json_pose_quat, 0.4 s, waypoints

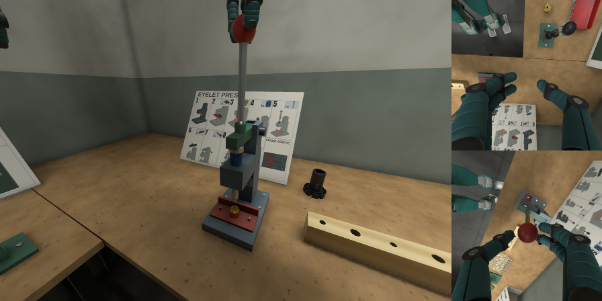R 454 39 363, -1 -2 -100, 96 29 -1, 40, tips 0 -29 145, 12 28 146, -12 28 147. L 337 328 338, 1 -2 -100, 25 97 -1, 33, tips 0 25 145, 12 -24 147, -12 -25 147. Base. Head 11 23. Camera 194 18 282, 90 17 -39, 19 -98 0
{"right": {"position": [0.454, 0.039, 0.363], "rotation": [0.002, 0.596, 0.803, -0.008], "gripper": 0.040, "thumb": [0.000, -0.029, 0.145], "index": [0.012, 0.028, 0.146], "middle": [-0.012, 0.028, 0.147]}, "left": {"position": [0.337, 0.328, 0.338], "rotation": [0.006, 0.128, 0.992, -0.008], "gripper": 0.033, "thumb": [0.000, 0.025, 0.145], "index": [0.012, -0.024, 0.147], "middle": [-0.012, -0.025, 0.147]}, "base": [0.000, 0.000, 0.000], "head": [0.191, 0.401]}

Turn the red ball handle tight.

{"right": {"position": [0.455, 0.038, 0.363], "rotation": [0.002, 0.164, 0.986, -0.005], "index": [0.012, 0.027, 0.146]}, "left": {"thumb": [0.000, 0.026, 0.145], "index": [0.012, -0.024, 0.146]}}
